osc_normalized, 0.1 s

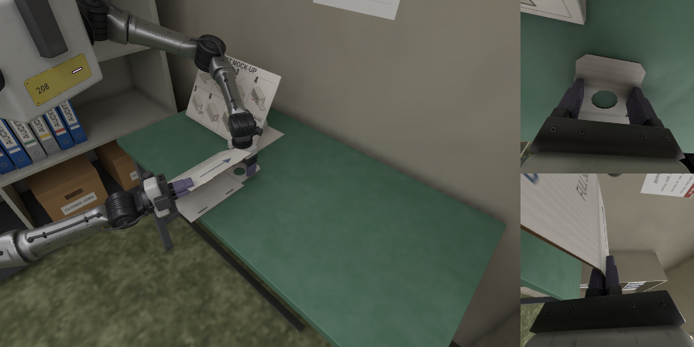R 514 -110 153, 73 67 11, -25 12 96, 2. L 566 155 15, 0 0 -100, 90 -44 0, 68. Base. Camera 862 -593 704, -22 71 -67, 95 30 1

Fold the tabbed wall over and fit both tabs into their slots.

[0.020, -0.007, -0.064, 0.069, 0.150, -0.001, 1.00, 0.000, 0.000, 0.000, 0.000, 0.000, 0.000, -0.45, 0.000, 0.000, 0.000]
